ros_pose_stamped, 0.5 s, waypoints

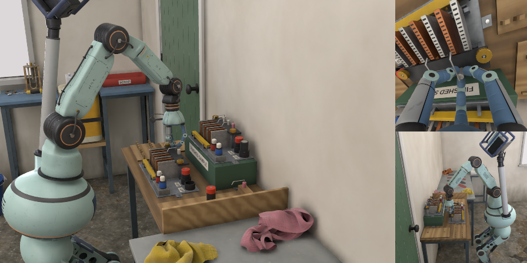R 413 116 91, 0 -15 -99, 76 65 -10, 9, tips 0 -12 147, 10 6 146, -12 7 146. Base. Camera -87 -1645 782, 31 89 -33, 94 -33 -1
pose: {position: {x: 0.4126, y: 0.1155, z: 0.0907}, orientation: {x: 0.414, y: 0.907, z: -0.066, w: 0.030}}
gripper: {position: 0.0090}
thumb: {thumb_x: 0.0000, thumb_y: -0.0120, thumb_z: 0.1465}
index: {index_x: 0.0099, index_y: 0.0061, index_z: 0.1464}
middle: {middle_x: -0.0120, middle_y: 0.0070, middle_z: 0.1461}
base: {forward: 0.0000, left: 0.0000, turn_left: 0.000}

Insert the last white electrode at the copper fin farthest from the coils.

pose: {position: {x: 0.4127, y: 0.1156, z: 0.0846}, orientation: {x: 0.414, y: 0.908, z: -0.066, w: 0.031}}
gripper: {position: 0.0000}
thumb: {thumb_x: 0.0000, thumb_y: -0.0064, thumb_z: 0.1435}
index: {index_x: 0.0033, index_y: 0.0009, index_z: 0.1428}
middle: {middle_x: -0.0059, middle_y: 0.0029, middle_z: 0.1424}
base: {forward: -0.0004, left: -0.0002, turn_left: 0.000}
